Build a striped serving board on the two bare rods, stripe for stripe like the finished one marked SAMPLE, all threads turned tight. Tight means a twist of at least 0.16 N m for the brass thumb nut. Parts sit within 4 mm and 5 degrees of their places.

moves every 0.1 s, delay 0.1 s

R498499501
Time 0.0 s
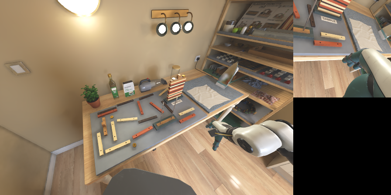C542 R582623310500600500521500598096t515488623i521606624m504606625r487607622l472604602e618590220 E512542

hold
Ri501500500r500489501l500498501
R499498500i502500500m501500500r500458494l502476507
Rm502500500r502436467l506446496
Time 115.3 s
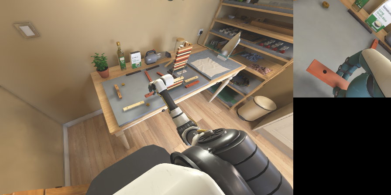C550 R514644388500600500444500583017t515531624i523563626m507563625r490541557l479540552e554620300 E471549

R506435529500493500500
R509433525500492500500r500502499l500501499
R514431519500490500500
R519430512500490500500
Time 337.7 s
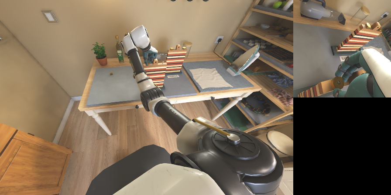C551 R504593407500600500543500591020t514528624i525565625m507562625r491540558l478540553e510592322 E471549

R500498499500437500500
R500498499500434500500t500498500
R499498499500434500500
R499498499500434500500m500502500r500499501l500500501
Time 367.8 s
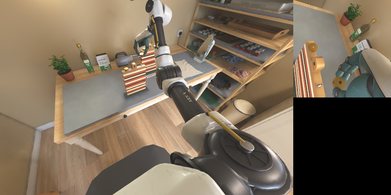C551 R493577405500600500403500522019t515530624i523564625m506565624r490543556l478542551e525568335 E471549

hold
hold
hold
hold
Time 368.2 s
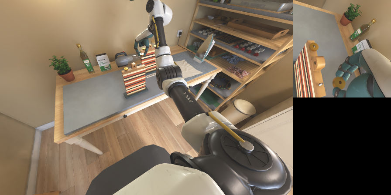C551 R493577406500600500403500522019t515530624i523564625m506565624r490543556l478542551e524568335 E471549

hold
R499507498
R499517498
R498523498
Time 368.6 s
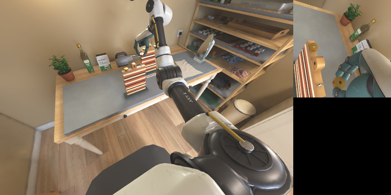C551 R493579406500600500403500522019t515530624i523564625m506565624r490543556l478542551e524571335 E471549

R499520498
R499512498
hold
hold
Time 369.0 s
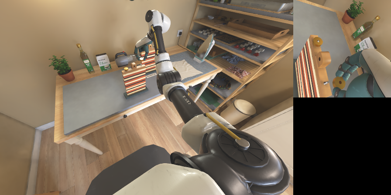C551 R493586405500600500403500522019t515530624i523564625m506565624r490543556l478542551e525575334 E471549

hold
hold
R498503492
R496507486
R496510487
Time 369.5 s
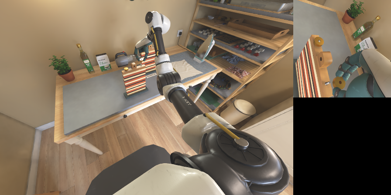C551 R492588403500600500403500522019t515530624i523564625m506565624r490543556l478542551e526578333 E471549

R498507493
R499506498
R500505499
R500503499
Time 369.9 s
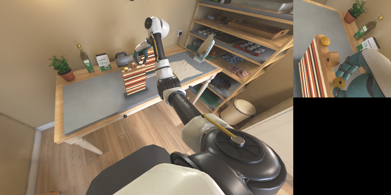C551 R492591402500600500403500522019t515530624i523564625m506565624r490543556l478542551e526581332 E471549

R500502498
hold
Rt502513496
hold
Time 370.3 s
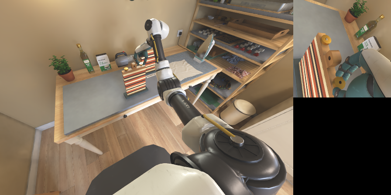C551 R492592402500600500403500522019t515530624i523564625m506565625r490543556l478542551e527582331 E471549

hold
R499499499t502512497i500494499
R499500499500502500500
R499500499500517500500t501510498i499495499m499495499
R499500498500535500500t501511497
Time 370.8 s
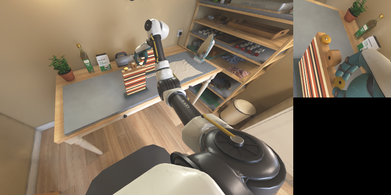C551 R492593402500600500404500529019t516530624i524564625m506565625r490543556l478542551e527584331 E471549

R499500497500552500500t501510497
R500500498500562500500t502510497
R500499498500565500500
R500499498500566499500
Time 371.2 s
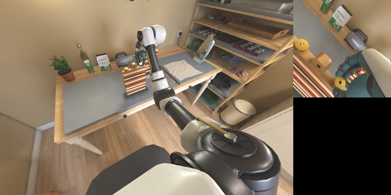C550 R492593402499600500449500586019t516530624i524564625m505565625r490543556l478542551e519595324 E471549

R499499498500567499500
R499499498500566499500
R500499498500557499500
R500499498500543498500t500508498i500496499m500497499
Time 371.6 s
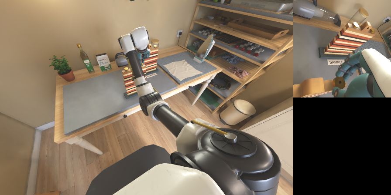C550 R492593402499600500531501595019t516530624i524564625m505564625r490543556l478542551e503593319 E471549

R500499499500512499500t500503500i500499500m500499500
R500499499500480499500t500499500i500501500m500501500
R501499499500453500500t501497500i500503500m500503500
R501499499500440500500t500497500i500504500m500504500
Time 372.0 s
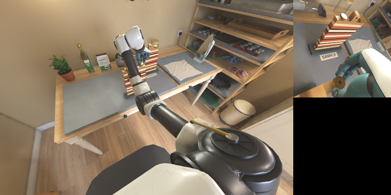C551 R492593402500600499519501598023t516528624i524566626m505566625r490543556l478542551e505594319 E471549

R500498499501435500500m500503500
R499498499501435500500
R499497498500434500500t500499500r500499502l500499501
R499497498500433501500t499499500r500498506l501498505
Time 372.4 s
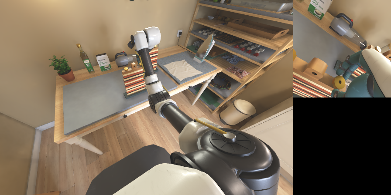C551 R492593402501600500438501579028t516526624i524569626m505568625r490543556l478541551e521594325 E471549

R499496498500443501500m501501500r500499505l500499504
R499497499500455502500t499503500i500495500m501497500r500498508l501499507
R499497498500471501500t500505500i500494500m501496500
R499497498500484501500t500505500i500494500m500495500
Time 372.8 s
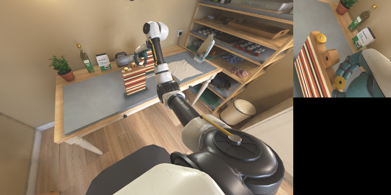C551 R492593402501600500404501528023t515528624i524565626m506566625r490540565l479539558e526584331 E471549

R499497498500499501500t500502500i500496500m500495500
R500498498500513501500t500499500i500499499m500495500
R500498498500532500500t500504499i499496499m500499500
R500498498500549499500t501509498i499495499m500499499r500501498l500500499
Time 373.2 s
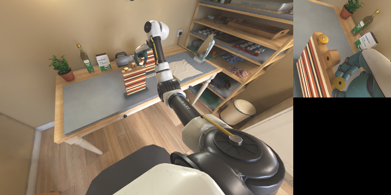C551 R492593402500600500409500540021t515527625i524564626m506563626r490540566l479539559e527587329 E471549

R499498498500559500500t501514496i499493498m500497497r500500497l500500497
R499498498501562500500t502513497m500495498
R499498498501562500500t503513497i499492498m499494498r500500497
R499498498500562499500r500500497l501501498
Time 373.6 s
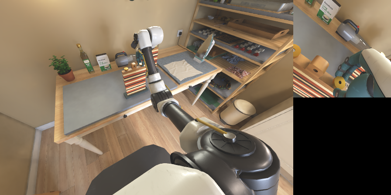C551 R492593402499600500465500594019t514529624i524563626m507564625r490540563l479539557e516596322 E471549

R499498498500563499500l501501498
R499498498500561499500r500500497l501501498
R499498498500548499500m500495498l500500498
R499498498500530498500t503511497i498493498m500496498
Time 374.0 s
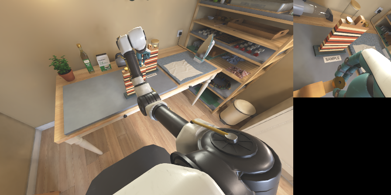C551 R492593402499600500540500592019t514529624i525563626m506564625r491540559l479541554e502592318 E471549

R500498498500502499500t501504499i499497499m500498499r499500500l500500499
R500498498500476499500t500499500i500501500m500501500r500500501l500500501
R500498498500453500500t500497500i500503500m500503500
R500498499500441500500t499495500i500504500m500505500
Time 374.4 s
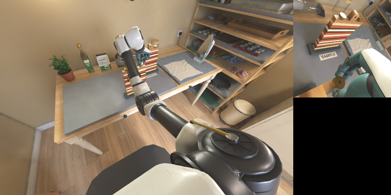C551 R492593402500600500520500598022t515528624i525565626m506565625r491540560l479540554e505594318 E471549

R500498499500436500500t500495500i500506499m500505500r500500502l500500502
R500498499500435500500t500498500i500504499m500503500l501498503
R499498499500434500500t501500500i499501500r500500502
R499497499500433500500r500500502l500499503
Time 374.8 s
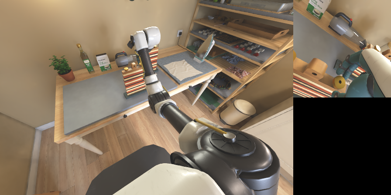C551 R492593402501600500440501580031t514524624i524570625m506569625r491540562l479539557e521594324 E471549

R499497499500441501500l500500502
R499497498500455502500t500503500i500496500m500498500r499500504l500500502
R499497498500471502500t500505500i500493499m500495500
R499497498500483501500t500505500i500493499
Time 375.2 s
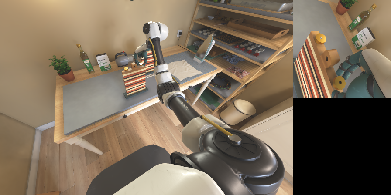C551 R492593402500600500404500529025t515527624i524566626m506567625r490540565l479539559e526584331 E471549

R500498498500492500500t500505500i500494500m500495500
Rt500499500i500499500m500495500
Ri500501500m500495500
Rt500505499i500496499m500499499
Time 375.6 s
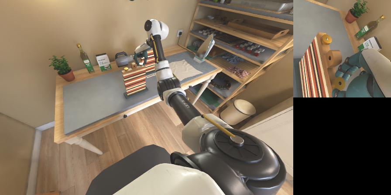C551 R492593402500600500402500521022t515526625i524564626m506562626r490540566l479539559e527582331 E471549

Rt501511498i499494499m500499499r500501498l500501498
Rr500500497l501500497
Rt501510498m500497499l501500497
R500498498500504500500i499494498r500500497l501501497
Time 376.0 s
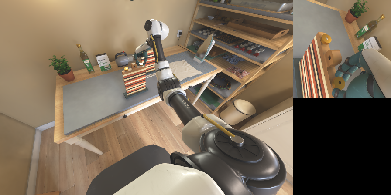C551 R492593402500600500402500522019t515529625i524564626m506563625r490540564l479539557e527582331 E471549

R500498498500519500500r500500497l501500497
R500499498500537500500l500500498
R499499498500554500500r500500497l500500498
R499498498500562500500i499493498l500501498
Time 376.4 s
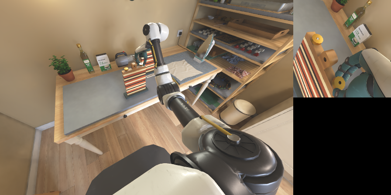C551 R492593402500600500420500560019t514529625i524564626m506563625r490540560l479539554e525591327 E471549

R499498498500565500500t502510497m500496498r500501497
R499498498500565499500t503512497i499492498m500495498l500501498
R499498498500566499500
R499498498500564499500r500501499l500501499
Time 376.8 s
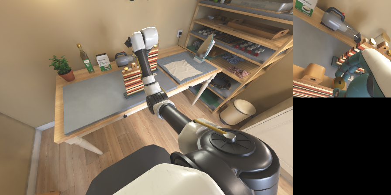C551 R492593402499600499493501600019t514529625i524563626m506563625r490540558l478541552e510595320 E471549

R499498498501555499500l500501499
R499498498501541498500t502509498i499494499m500497499
R499498498500509498500t501503499i500498499m500499499
R499498498499477499500t500499500i500501500m500501500r500499500l500499501
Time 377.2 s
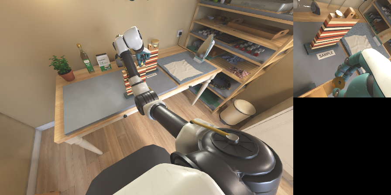C551 R492593402500600500544500590019t514529625i525564626m506563625r490541557l478542551e501591318 E471549

R500498499499451500500t500497500i500503500m500503500
R500498499500440500500t499495500i500504500m500505500
R500498499501435500500t500495500i499505499m500506500r500500503l501498502
R499498499500435500500t500497500m500503500r500499504l501499505
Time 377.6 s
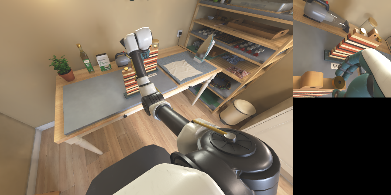C551 R492593402501600500475500597029t514525625i525568626m506568625r490540558l478540552e513596321 E471549

R499498499500433500500t501500500i499501500r500500507
R499497499500435501500l500500503
R500497498500444502500i500499500l500500502
R500497498500457502500t500506500i500494500m500496500r500500502l500500503
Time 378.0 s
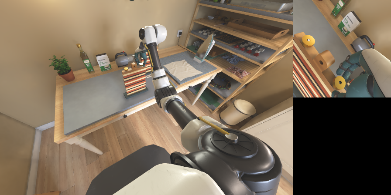C551 R492593402501600500411501547030t515524625i524569626m506569625r490540564l478539557e526588329 E471549

R499497498500473501500i500494500m500495500
R499497498500486501500t500506500i500494500m500495500
R500498498500501500500t500501500i500496500m500495500
R500498498500515500500t500500499i500499499m500495500
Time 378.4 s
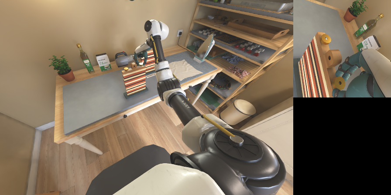C551 R492593402500600500403500525021t515528625i524565626m506564626r490540566l478539559e527583331 E471549

R500499498500534500500t500506498i499496498m500499499
R500499498500550500500t501511497i499495498m500498498r500501498l501500498
R499498498500559500500t502512497i499495499r500500497
R499498498500561500500t503511498i499494499m500496499l501500497
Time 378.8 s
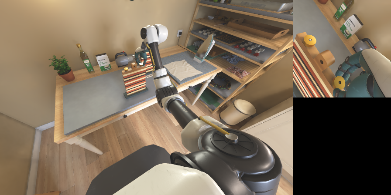C551 R492593402500600500432500574019t513530624i524564625m506564625r490540564l479539558e523593325 E471549

R499498498500562500500t503511497i499493498m500495498r500500497
R499498498500562499500t503511497i499492498r500500497l500500498
R498498498500562499500l500500498
R498498498500560499500t503512497r500500497l500500498
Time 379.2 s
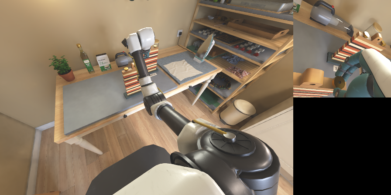C551 R492593402499600500508501600019t514530624i524564625m506563625r491540561l479539555e507595319 E471549

R499497498500546499500l500501498
R499497498500528498500t503509498i499494499m500497499l500500498
R499498498500499499500t501503499i499498499m500499499r500500501l501500500
R499498498500474499500t500499500i500501500m500501500l500500501
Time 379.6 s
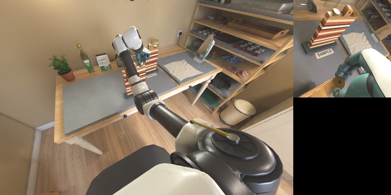C551 R492593402500600500547500588019t514530624i524564626m507564625r491540559l479540553e501591318 E471549

R500498498500451500500t500497500i500503500m500503500l500500502
R500498499500440500500t499495500i500504500m500504500
R500498499500435500500
R499498499500435500500t500498500m500502500
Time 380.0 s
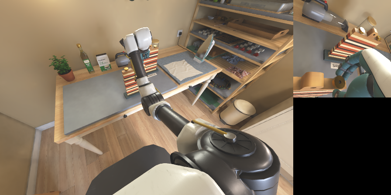C551 R492593402500600500477500597028t514525624i524568626m506568625r491540560l479540555e513596321 E471549

R499498499500433500500r500500502l500500502
R500498499500434501500t501500500l500499502
R500497499500443501500l501499503
R500497498500457502500t501504500i500495499m500497500r499500504l500500503
